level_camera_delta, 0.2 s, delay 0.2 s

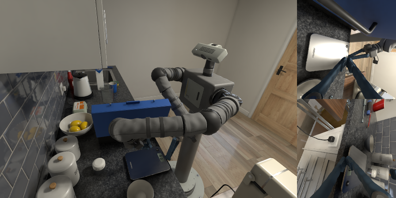R 155 697 561, -46 61 -65, -35 -79 -50, 0. L 31 568 523, 44 79 43, 78 -57 25, 0. Camera 1630, 3 49 87, 100 -6 0

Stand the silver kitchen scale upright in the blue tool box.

R498502500500500500500 L473536486492501511540
